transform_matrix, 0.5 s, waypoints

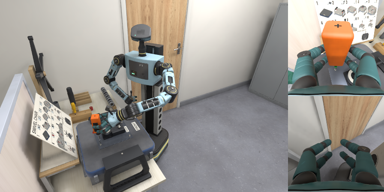R -62 -221 654, -80 -41 -43, -46 89 0, 21, tips 18 -19 131, 19 18 131, -19 18 131, -19 -18 131. L 724 147 1015, 60 -70 -39, -76 -65 1, 35, tips 18 27 130, 19 -24 129, -19 -25 130, -19 26 131. Base. Camera 1149 760 1635, -70 -48 -52, -56 83 -2
right matrix: -0.384 -0.458 -0.802 -0.062 -0.198 0.889 -0.413 -0.221 0.902 0.001 -0.432 0.654; gripper: 0.021; thumb: 0.018 -0.019 0.131; index: 0.019 0.018 0.131; middle: -0.019 0.018 0.131; ring: -0.019 -0.018 0.131
left matrix: 0.266 -0.756 0.598 0.724 -0.290 -0.655 -0.698 0.147 0.919 0.012 -0.394 1.015; gripper: 0.035; thumb: 0.018 0.027 0.130; index: 0.019 -0.024 0.129; middle: -0.019 -0.025 0.130; ring: -0.019 0.026 0.131
base: 0.000 0.000 0.000

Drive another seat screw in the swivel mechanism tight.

right matrix: -0.384 -0.458 -0.802 -0.061 -0.199 0.889 -0.413 -0.221 0.902 0.001 -0.433 0.654; index: 0.019 0.018 0.132; ring: -0.019 -0.019 0.131
left matrix: 0.272 -0.757 0.594 0.725 -0.296 -0.654 -0.696 0.147 0.915 0.014 -0.402 1.009; gripper: 0.020; thumb: 0.018 -0.001 0.119; index: 0.022 0.013 0.111; middle: -0.016 0.014 0.108; ring: -0.016 -0.015 0.108
